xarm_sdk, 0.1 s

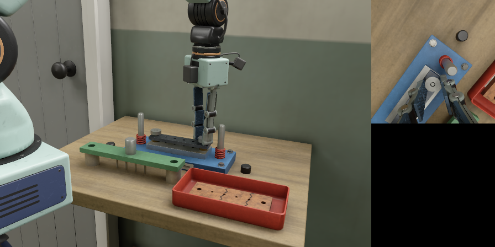R 481 -60 81, 0 -1 -100, -35 -94 1, 27. Base. Camera -135 -499 355, 74 59 -31, 63 -77 3
arm.set_servo_cartesian([480.8, -60.0, 81.2, 179.7, -0.4, -20.3])
arm.set_gripper_position(166)
base.move(0.0, 0.0, 0.0)

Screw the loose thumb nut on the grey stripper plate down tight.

arm.set_servo_cartesian([480.7, -60.2, 81.2, 179.7, -0.4, -47.3])
arm.set_gripper_position(0)
base.move(0.0, -0.1, 0.0)
